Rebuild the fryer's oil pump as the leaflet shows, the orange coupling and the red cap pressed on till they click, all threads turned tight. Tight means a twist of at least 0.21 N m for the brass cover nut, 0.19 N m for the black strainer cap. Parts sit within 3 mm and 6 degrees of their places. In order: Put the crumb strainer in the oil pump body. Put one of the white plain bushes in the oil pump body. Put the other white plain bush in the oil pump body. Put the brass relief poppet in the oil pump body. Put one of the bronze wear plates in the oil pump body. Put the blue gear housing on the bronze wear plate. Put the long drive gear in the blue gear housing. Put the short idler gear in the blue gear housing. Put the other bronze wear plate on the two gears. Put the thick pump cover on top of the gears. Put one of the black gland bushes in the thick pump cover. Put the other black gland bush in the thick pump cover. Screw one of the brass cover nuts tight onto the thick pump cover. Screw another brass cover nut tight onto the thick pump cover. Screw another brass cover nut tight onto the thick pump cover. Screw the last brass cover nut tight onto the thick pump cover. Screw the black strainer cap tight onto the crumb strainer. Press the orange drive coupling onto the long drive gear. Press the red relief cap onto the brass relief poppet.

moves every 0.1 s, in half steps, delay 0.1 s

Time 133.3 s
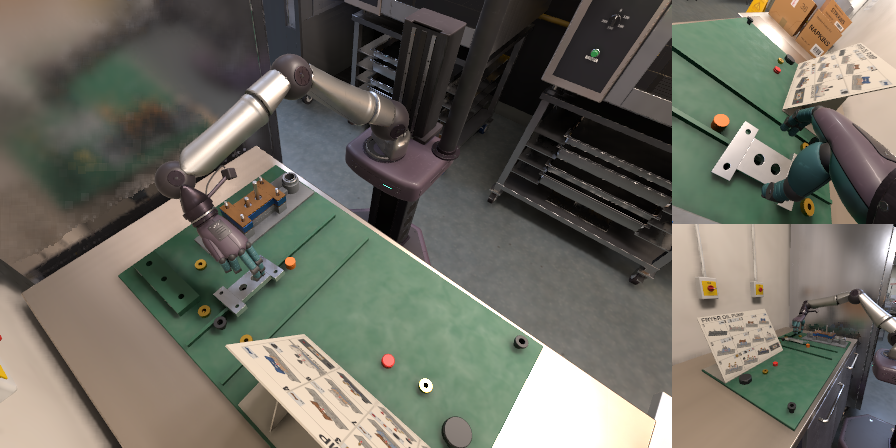C553 R452682355515598487574480436079t515500624i524593625m507594625r490540566l479539560e475618443

R502524491495500496500
R501510498
hold
hold
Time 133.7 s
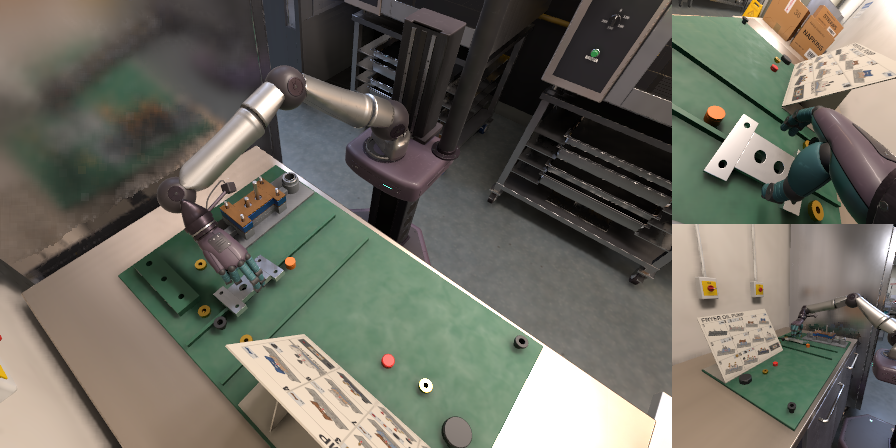C553 R452686353518597484573476436079t515499624i524593625m507594625r490540566l479539560e473620443

hold
R502512501502500501500t500507500i500494500m500495500
R502524501
R502534501503500502500i500495500
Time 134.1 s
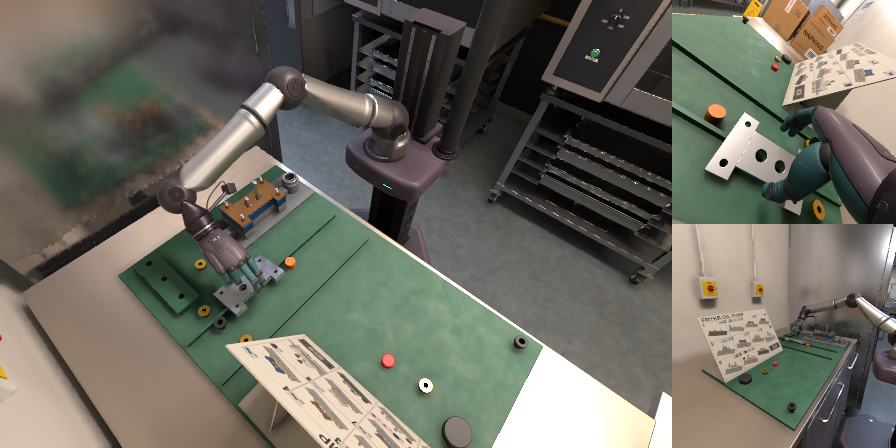C553 R452688353517597485573477436071t515504624i524589625m506590625r490540566l479539560e473621442

R502534501t500504501
R502526501t500501500m500497499
R502518501m500498500
hold
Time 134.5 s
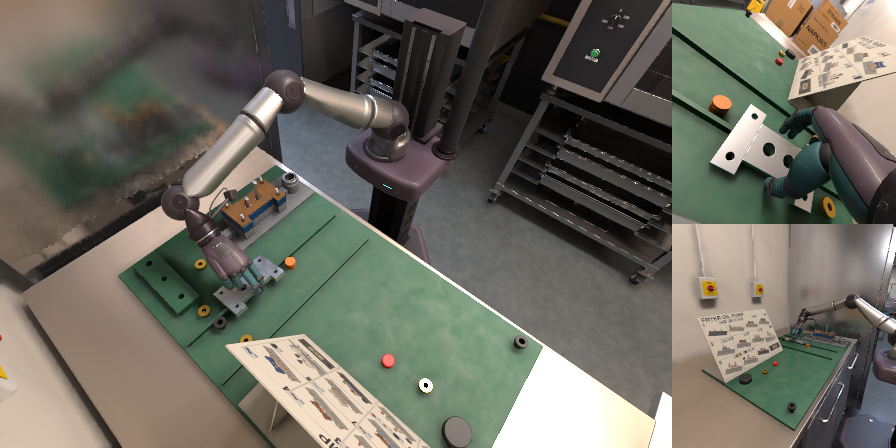C553 R452693353517598486574478436066t515507624i524587625m506587625r490540566l479539560e472622442

hold
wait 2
R502500501t500506500i500494500m500495500
R502502501
Rt500506500i500494500m500495500
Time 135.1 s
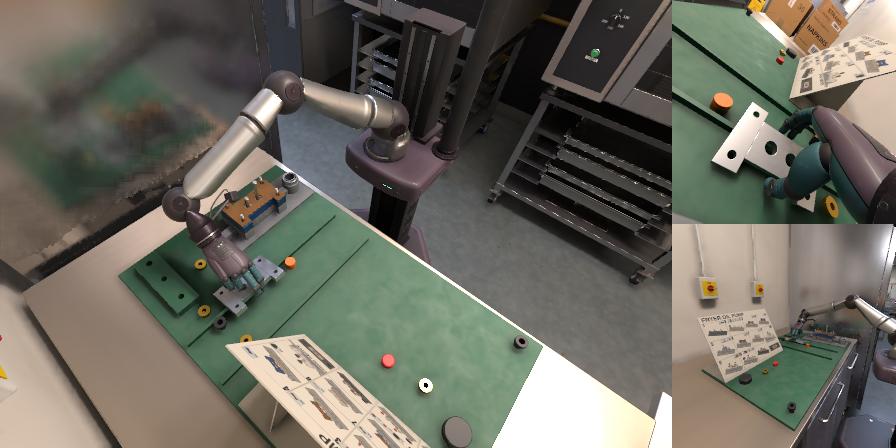C553 R452694353516598486574478436061t515509624i524584625m506585625r490540566l479539560e472623442

Rt500505500i500495500m500495500
Rt500500501i500499500m500499500
R500494503t501517498i499492499m500493498r500500498l500501499
R500478503t502534493i498484498m499485496r500500497l500500497
R501456506t504546485i498477496m499478494l501500497
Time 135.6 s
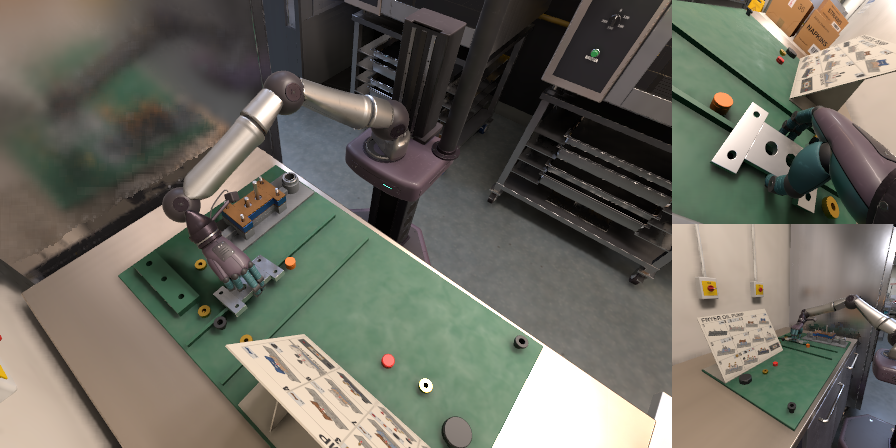C553 R452694353516598486574478436054t515513624i524581625m506581625r490540565l479539559e472623442

R501420518502500504500r500500497l501500497
R502392537505500506500t504546484i498475495m500477493r500500497l501501497
R500376566508500509500
R499376590510500510500r499500497l500500498
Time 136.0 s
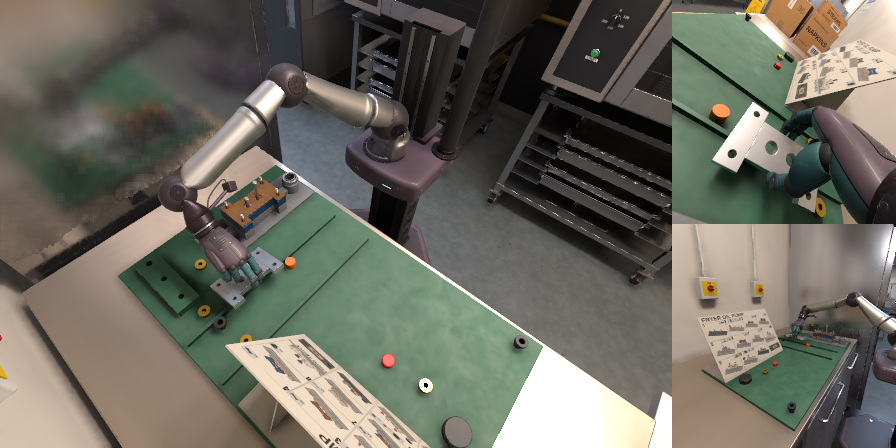C553 R452682357514598487574481436052t515514624i524581625m506581625r491540562l479540555e476614446

R498388614510500510500r499500497l500500498
R496402630510500510500
R496420643510500510500r500501497l500501498
R496436650510498510500
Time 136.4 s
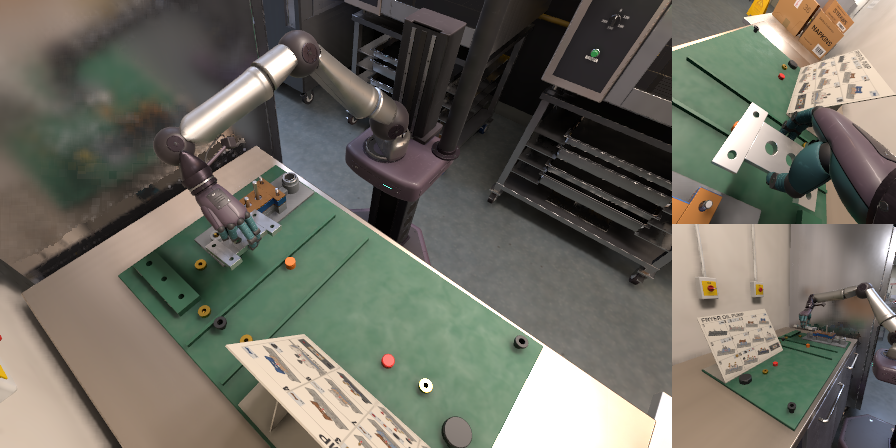C553 R450665375508599493575489435051t515514624i524581625m507581625r490540559l479540553e485600458

R496456653510498510500
R497476646510498510500
R498498622508500509500t505545484r500501499l500501499
R499516590508500506500
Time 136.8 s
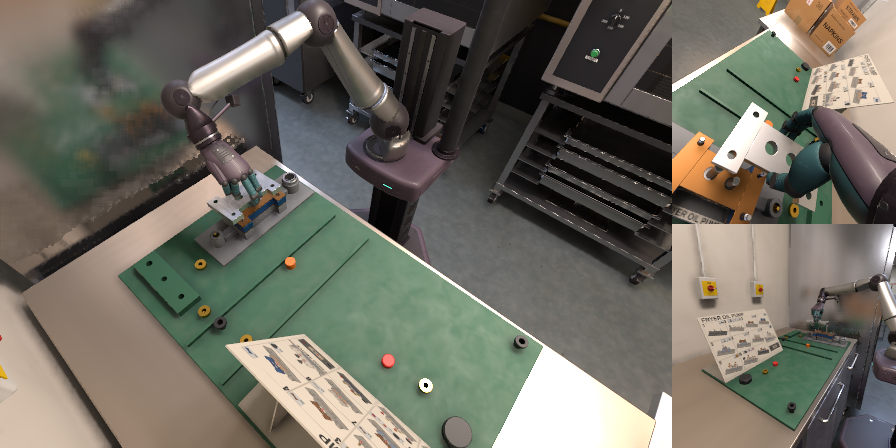C553 R449658399502600497576497435051t515514624i524581625m507581625r490541557l479541552e494591469

R500518553
R501512526
hold
hold
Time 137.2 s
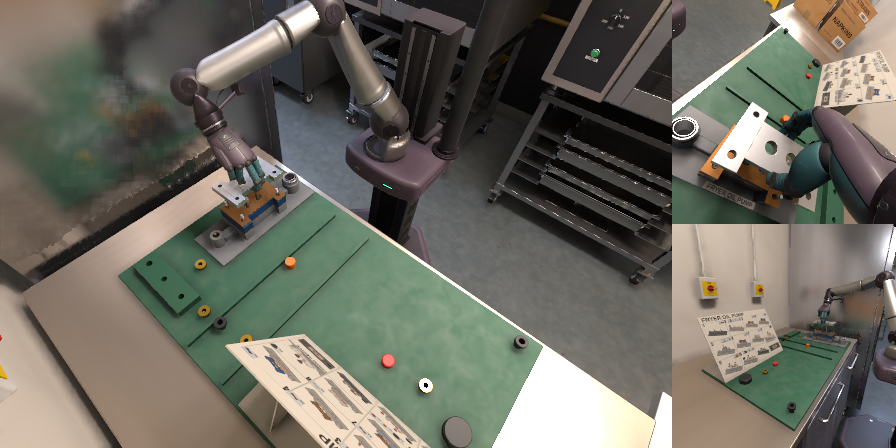C553 R449661408500600500576500435051t515514624i524581625m507581625r490542556l478542551e495590472

hold
R500500503508500503500
R500506503512502507500
R500520503512502507500
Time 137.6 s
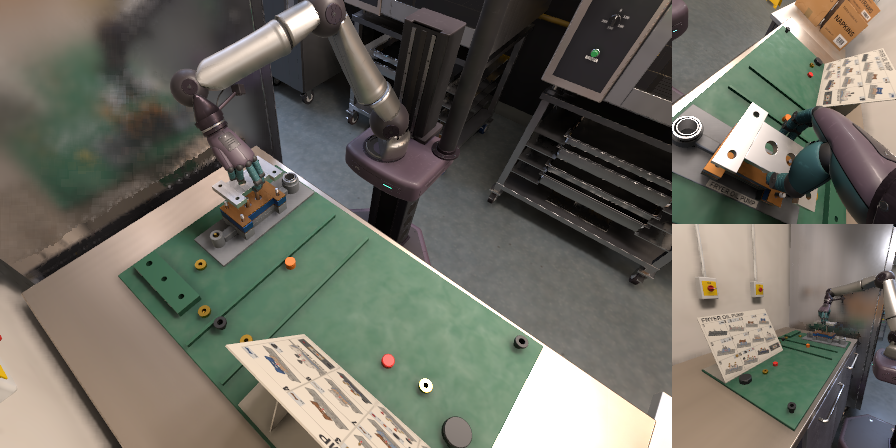C553 R448662408499600503576503435051t515514624i524581625m507581625r490542556l478542551e496590471

R502532501
R502540501
R502540501
R503530502
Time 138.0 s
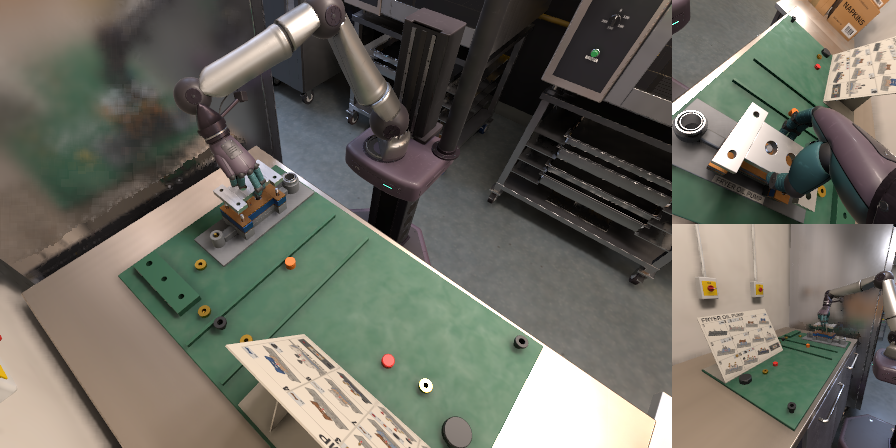C553 R448668408497600507575506434051t515514624i524581625m507581625r490542556l478542551e495591470

hold
hold
hold
hold
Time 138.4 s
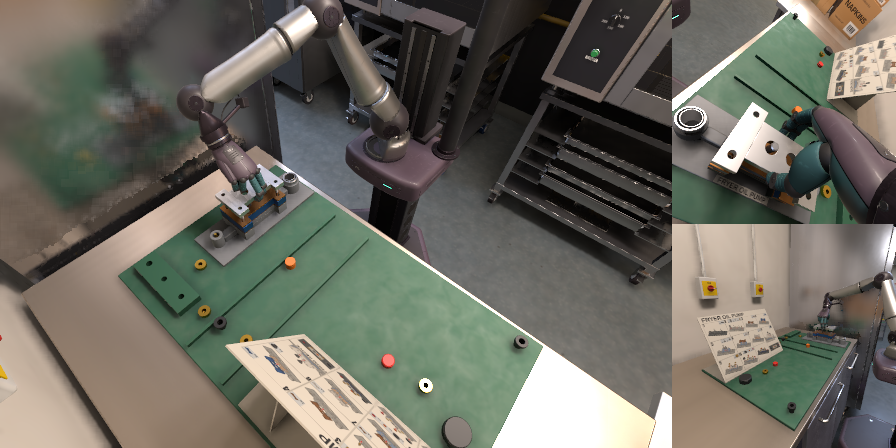C553 R448670408497600506575506434051t515514624i524581625m507581625r490542556l478542551e494591470

R501500498498500499500
R501504498
R501512498498498499500
R502520501
R502524501
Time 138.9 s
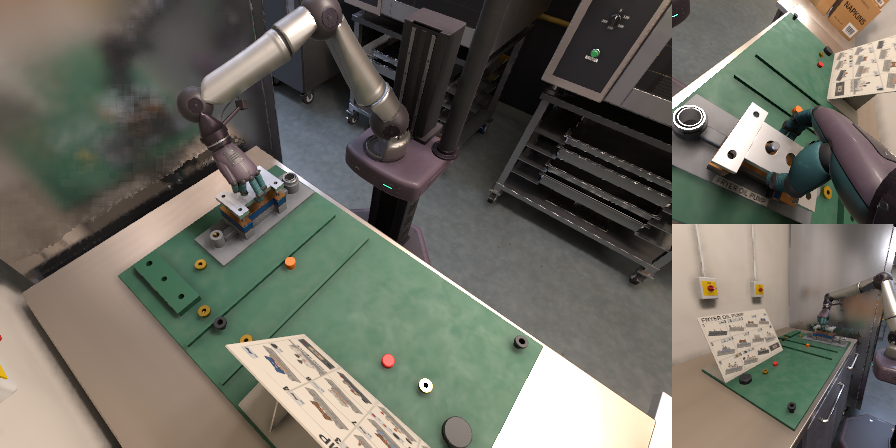C553 R448672408498600506575505435051t515514624i524581625m507581625r490542556l478542551e493592470

R502526501
R502526501
R502526501
R502522501
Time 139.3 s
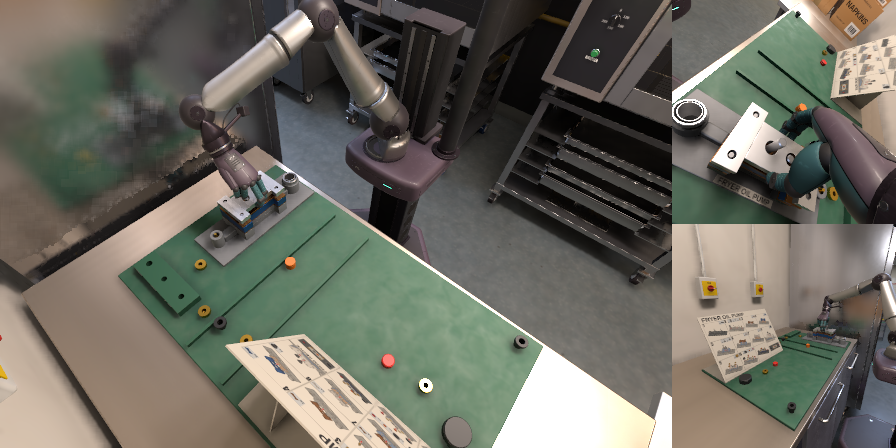C553 R448677408498600506576505435051t515514624i524581625m507581625r490542556l478542551e491593470

R502514501
R502506501
hold
R502500501
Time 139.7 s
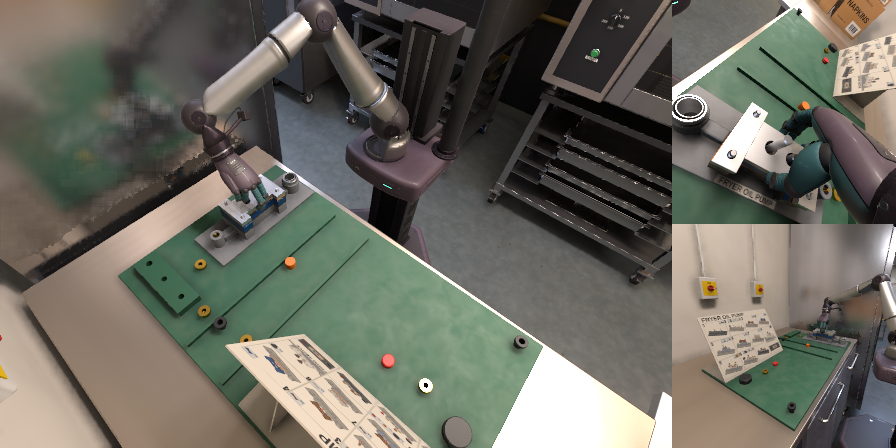C553 R448679408498600505576505435051t515514625i524581625m507581625r490542556l478542551e491594470

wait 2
R502500501t502524495i499487499m499488498r500501500
Rt500501500i500500501m500499500r500500499
R502498501t500498500i500502500m500502500r500499500
R502494501t500497500i500504500m500504500r500499500
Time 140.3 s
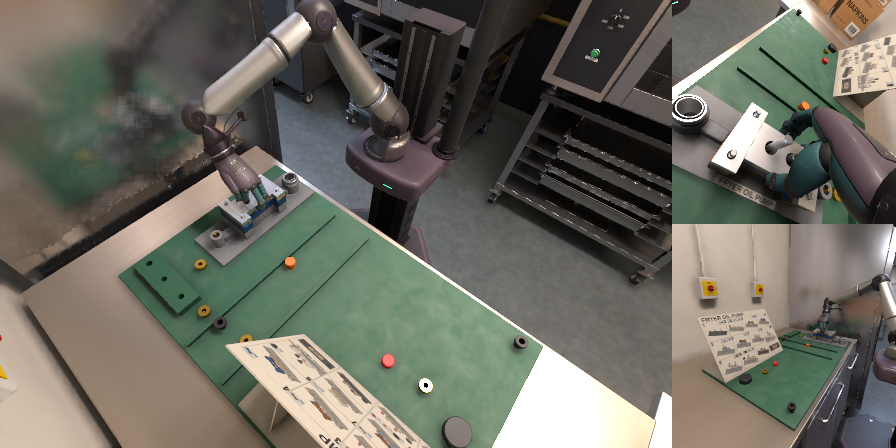C553 R448679408498600505576505435055t515512625i524582626m507582625r490542556l478542551e491594470

R502482501t500489499i500510499m500510500r500499502l500499501
R502470501i500510500m500510500r500499503l501498505
R502462501t500495500i500504500m500504500r500499507l501498505
R502460501t500501500i500497500m500497500l501498504
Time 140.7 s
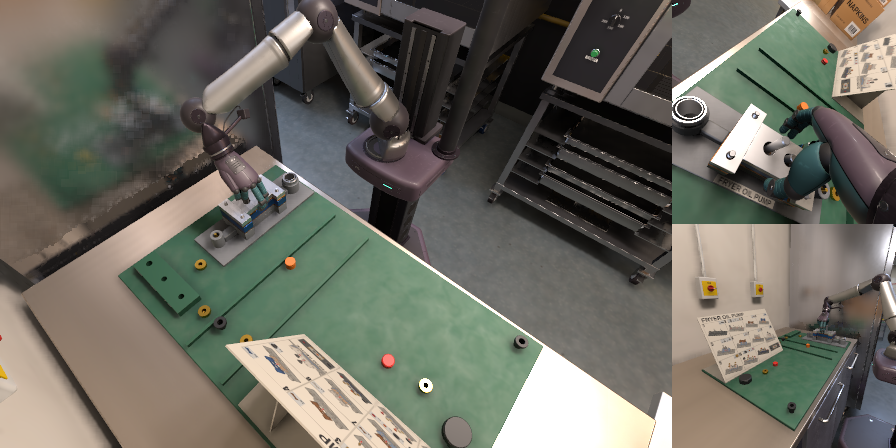C553 R448676408498600506576505435074t515503624i524592625m507592625r490540558l479540554e492593470

R502470501l500500504
Rt500502500r500500502
Rr500500502l500500503
Rt500501500r500500502
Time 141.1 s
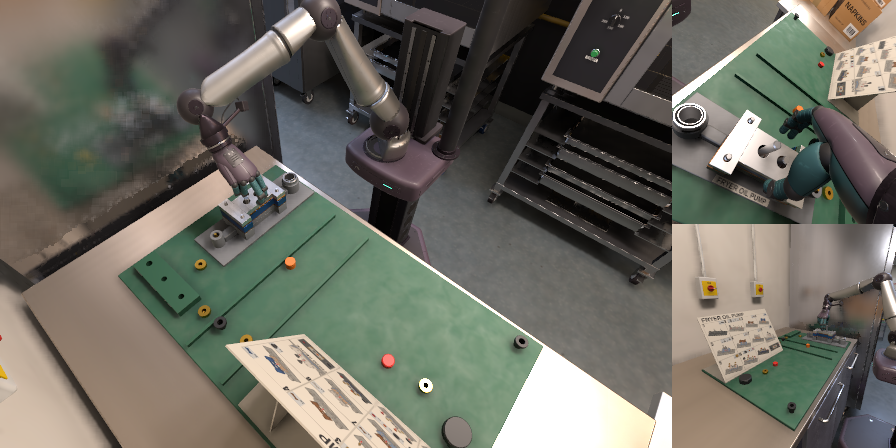C553 R448672408498600506576505435068t515505624i524588625m507588625r490540564l479539558e493592470

hold
Rr500500501
R502494491t500511500i500489500m500489500
R499486474t501512500i499494500m500495499r499500500l500500499
R495484444t500504500i500496500m500497500l500501500
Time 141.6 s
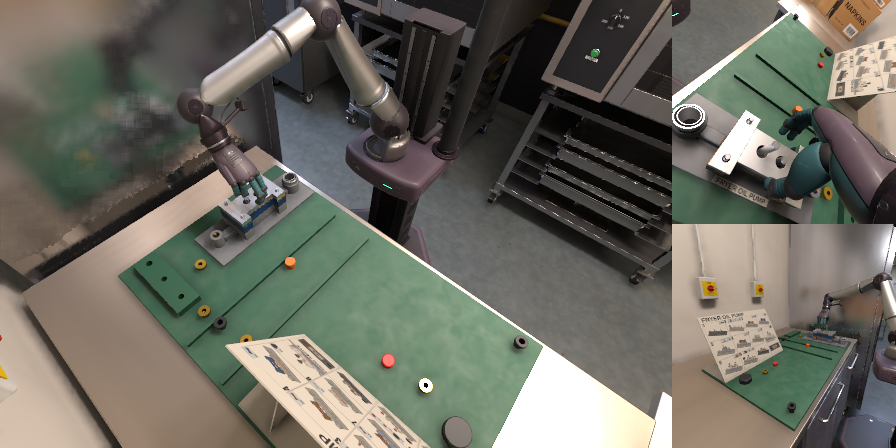C553 R448671407498600506576505435053t515513624i524581625m507581625r490540566l479539559e493592469

R492490408t500503500i500496500m500496500
R488498377500502500500t500512498i500492499m500492499r500500499l500500499
R487508356500506500500t500503500i500497500m500496500r500500501l501500500
R488512355497522500500t501512499i499494500m500494499r500500499l501500499
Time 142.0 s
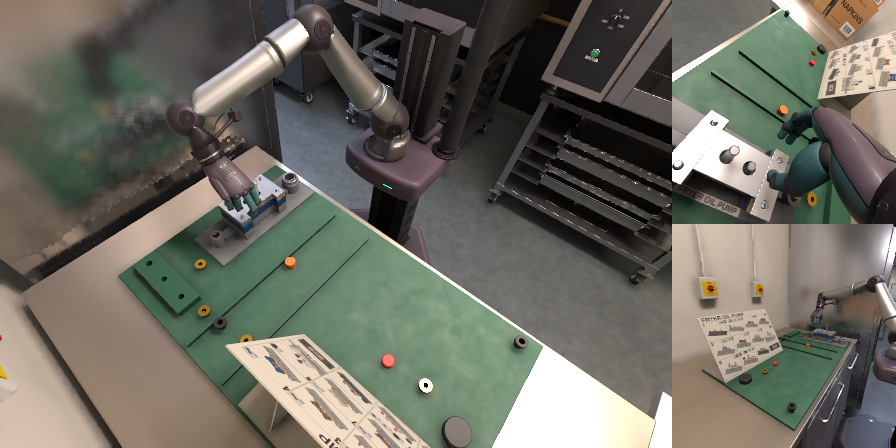C553 R446670389498600506575505434039t515521623i524575625m507576625r490540565l478539559e487598460

R488516365497548500500t500495501i500502501m500502501r500500501l500500501
R489518376494572501500
R489518383494586501500
R489520386494592501500m500501500
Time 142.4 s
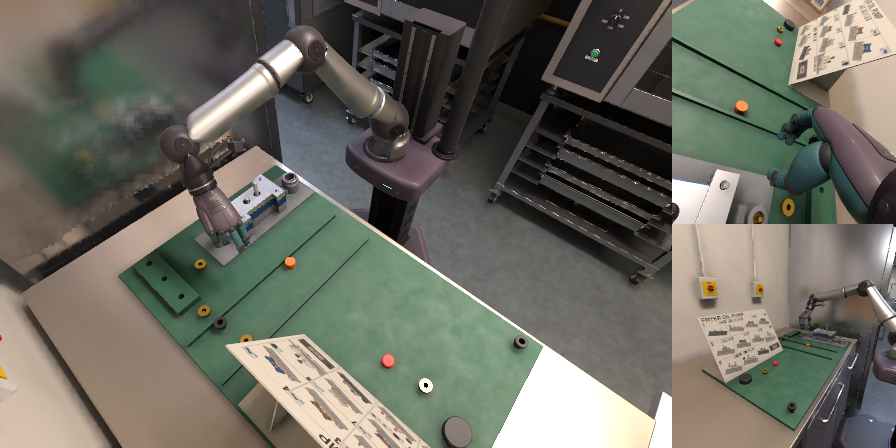C553 R444674368500600505550504414044t515518624i524577626m507577625r490540566l478539560e485602450

R488520387493594502500
R488524387495594504500l501500500
R488526390495594504500
R489530393494592505500
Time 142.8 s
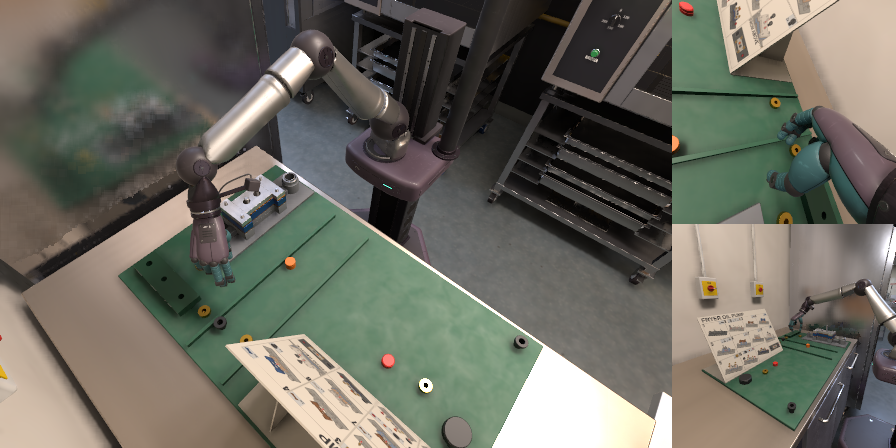C553 R443678349502600503501503400045t515517624i524577626m507577625r490540566l479539560e491600441

R489536399495590506500
R491538413495578506500
R494538432496562505500
R493528457496542505500
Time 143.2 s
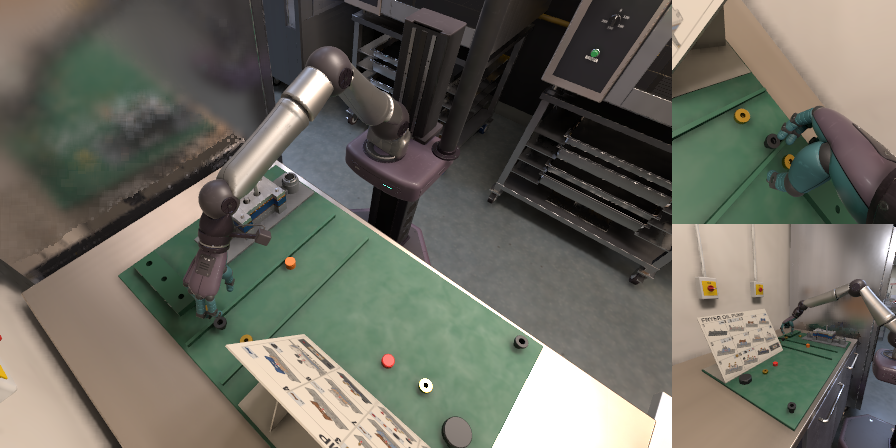C553 R441684334501600501458502409045t515517624i524577626m507577625r490540566l479539560e501603426

R496518479
hold
hold
hold
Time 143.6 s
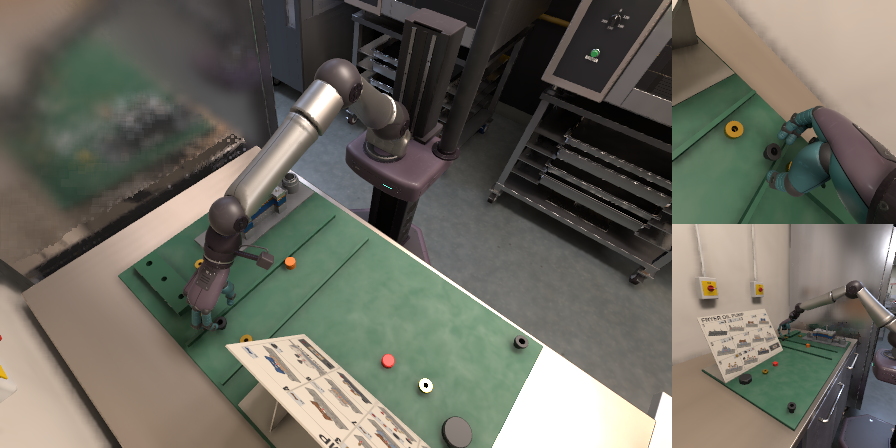C553 R441687331500600500449500414045t515517624i524577626m507577625r490540566l479539560e504604422

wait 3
R499498504
R498500503
hold
hold
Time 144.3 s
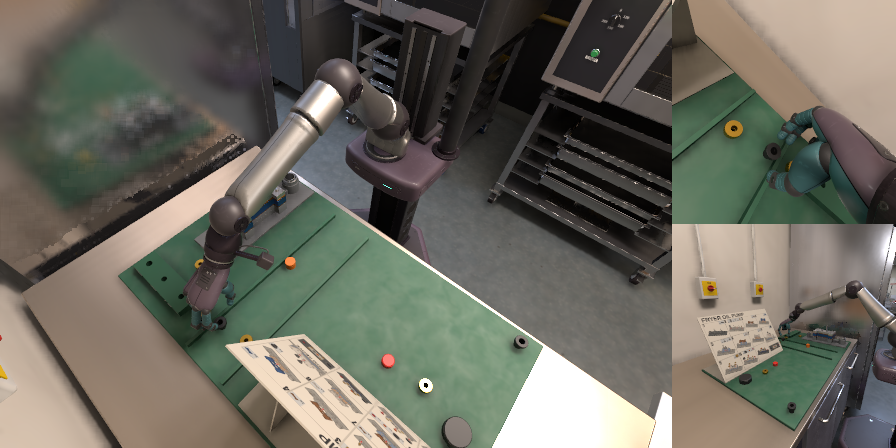C553 R441687331500600500449500414045t515517624i524577626m507577625r490540566l479539560e503604422

R499498504
hold
hold
R498482499
R495472494
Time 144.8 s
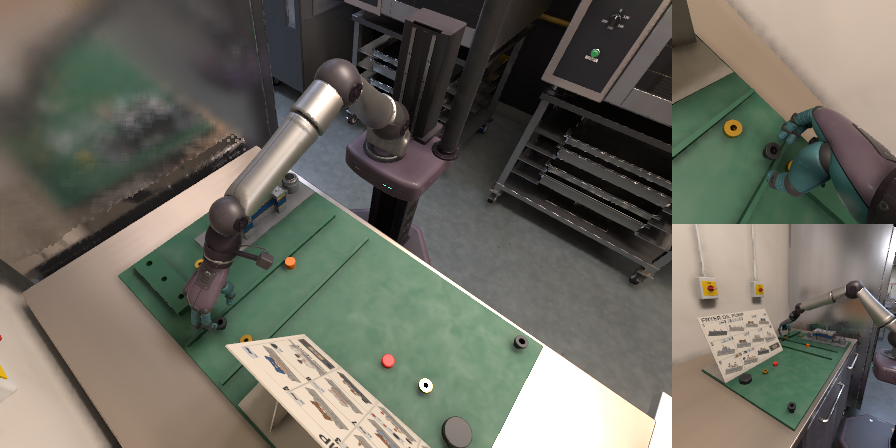C553 R440687331500600500449500414045t515517624i524577626m507577625r490540566l479539560e503604422

R493484490
R493508487
R494520491
hold
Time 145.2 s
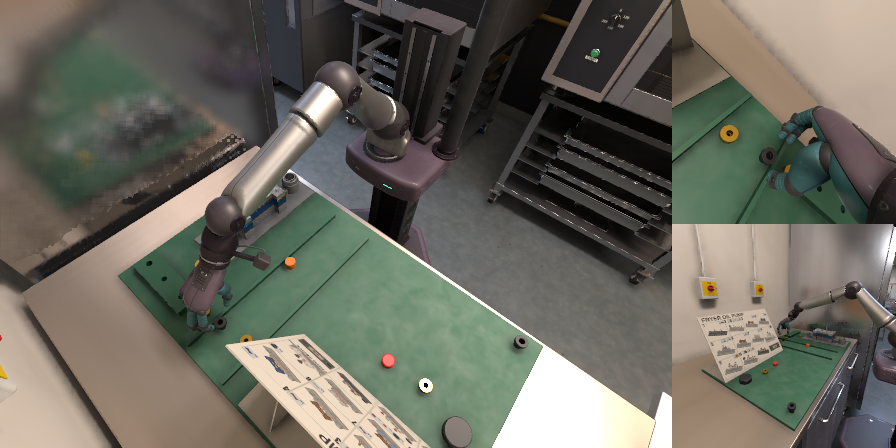C553 R439686329500600500449500414045t515517624i524577626m507577625r490540566l479539560e503606420

hold
hold
R500518500498502499500t500505500i500494500m500495500
R500536500
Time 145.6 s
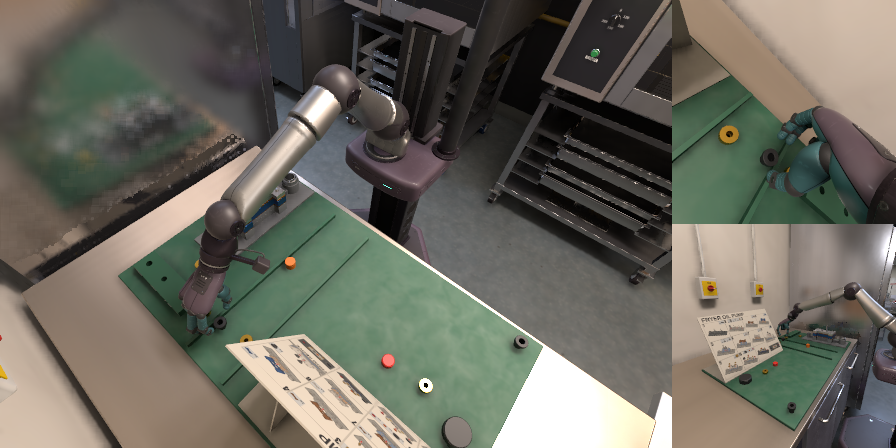C553 R439687328500600500449500414044t515517624i524576626m507576625r490540566l479539560e502607420

R500544500t500505500i500494500m500495500
R502538501t500504500i500493500m500495500
R502524501t500504500i500493500m500495500
Rt500504500i500493500m500495500
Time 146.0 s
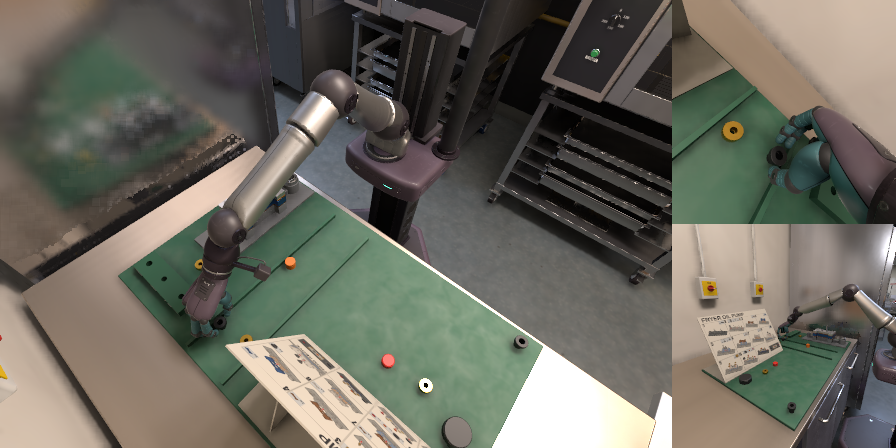C553 R439694328500600500448500414030t515523624i524567626m507569625r490540566l479539560e501609419

Rt500504500i500493500m500495500
Rt500504500i500493500m500495500
R500498503t499500500i500498499m500495500
Rm500495500
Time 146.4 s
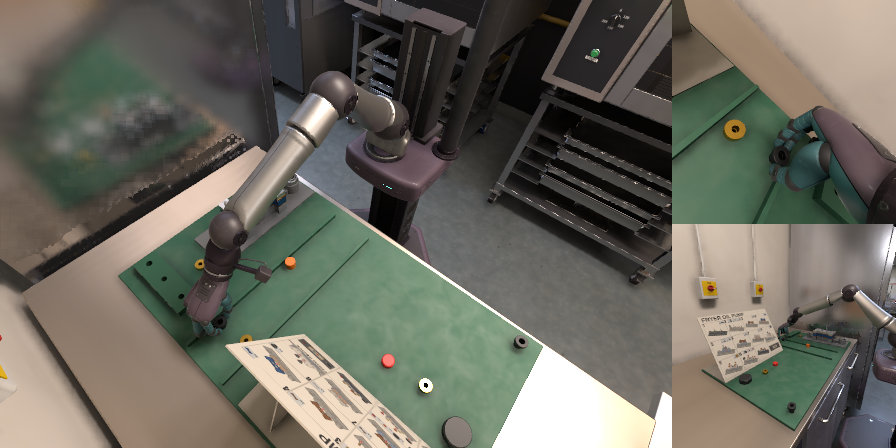C553 R439694328500600499448500414023t515525625i524562626m507564626r490540566l479539560e501609419

Rt500504499i499495498m500499499
R500494503t501510498i499493499m500499499r500501498l500500499
R501480506500498500500t501512498i499493499m500498499r500500497l500500497
R501458511500494500500l501500497
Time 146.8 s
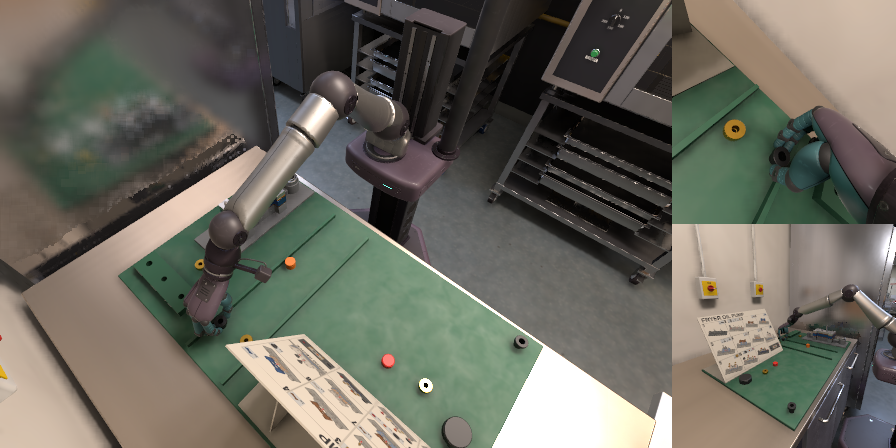C553 R439694328500600500448500414021t514526624i524561626m507563625r490540565l479539559e501609419

R504434534500486500500t502510498m499496498r500500497
R509416560500476500500i499493498r500500497l501501498
R513408591500466500500l500500498
R517408616500460500500m500497499r500500497l500500498e498430612
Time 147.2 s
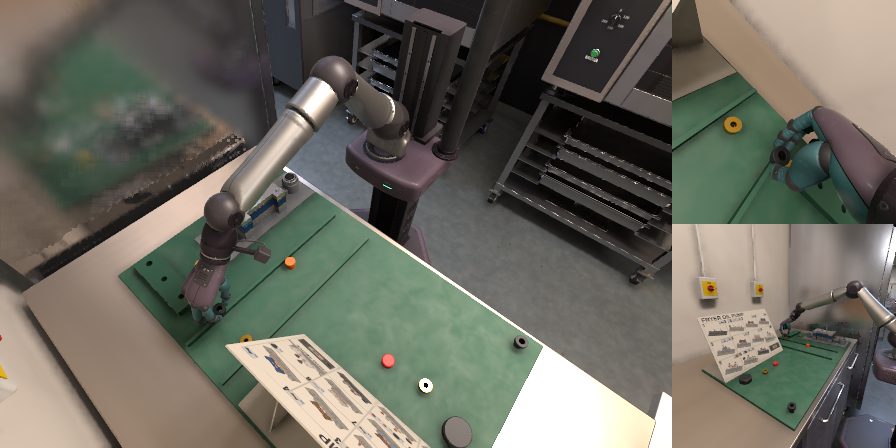C553 R440682336500600500458500409021t515526625i524561626m506562625r490540561l479540555e500601428

R519414633500458500500t502511497i498492497l500500498
R523422641500456500500t502512497i498491497m500496499r500501497l500501498
R525430645500456500500t502513497l500501498
R525438648501456498500r500501498l500501498
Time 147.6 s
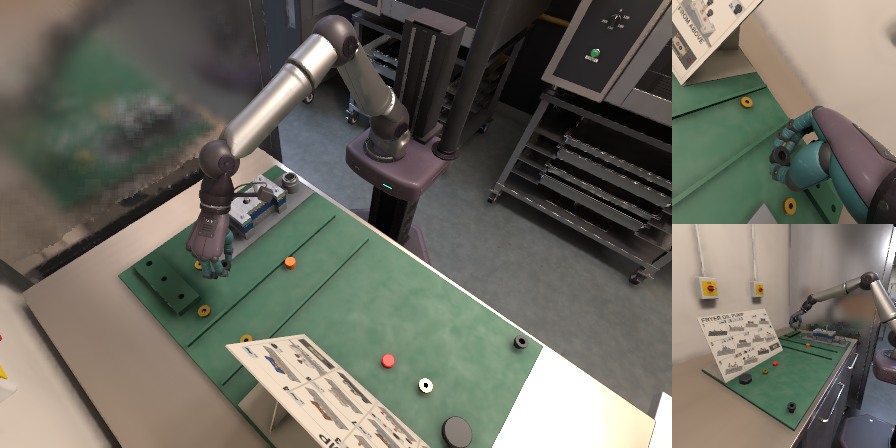C553 R443669357499600500480500402020t515526624i524560626m506562625r490541558l478541553e502590448

R526444651501456498500r500501498l500501498
R526448653500456497500
R526454656500456497500
R526460656500456497500r500502499
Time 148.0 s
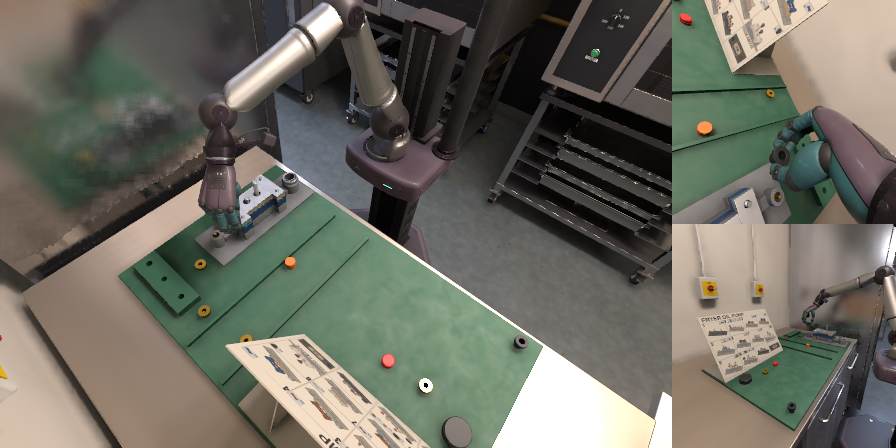C553 R447661382500600500504500400020t515526624i524560626m506562625r490541556l478542551e507584464

R524468652501458498500
R523478644501460498500
R519494620501468498500
R516508591501476498500
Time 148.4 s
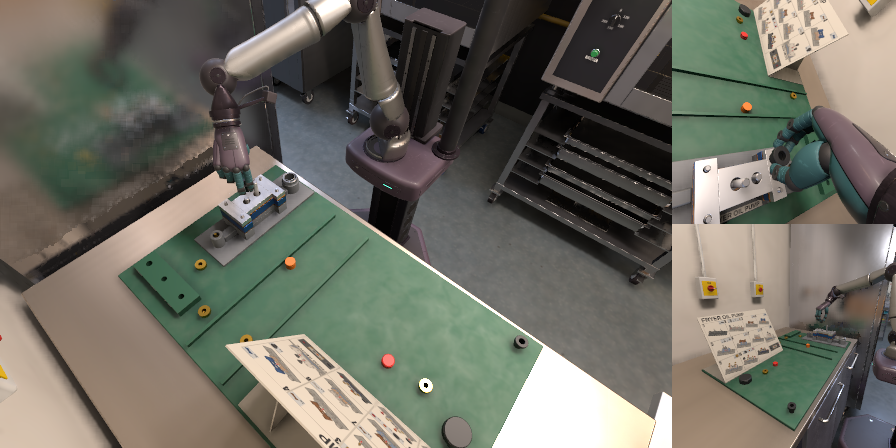C553 R450657405500600500526500403020t515526624i524560626m506562625r490543556l478542551e514581472

R510512556501484498500
hold
R503504512
hold
